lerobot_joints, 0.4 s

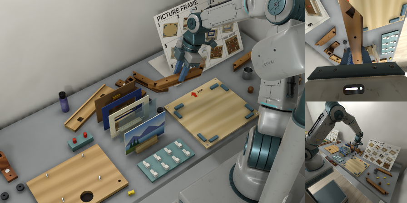R joints 52 40 47 106 -14 46 -81, 541 -80 181, 5 30 -95, -98 20 1, 28. Torso joints 515. Base. Camera -302 643 1224, 55 -40 -73, -58 -81 0
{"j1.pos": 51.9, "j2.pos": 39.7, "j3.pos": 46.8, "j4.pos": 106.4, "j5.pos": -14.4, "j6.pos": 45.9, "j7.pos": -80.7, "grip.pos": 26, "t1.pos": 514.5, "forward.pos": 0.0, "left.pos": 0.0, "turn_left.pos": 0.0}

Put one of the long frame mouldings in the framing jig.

{"j1.pos": 57.4, "j2.pos": 49.9, "j3.pos": 43.8, "j4.pos": 104.1, "j5.pos": -20.6, "j6.pos": 45.0, "j7.pos": -94.3, "grip.pos": 0, "t1.pos": 514.5, "forward.pos": -0.2, "left.pos": 0.0, "turn_left.pos": 0.0}
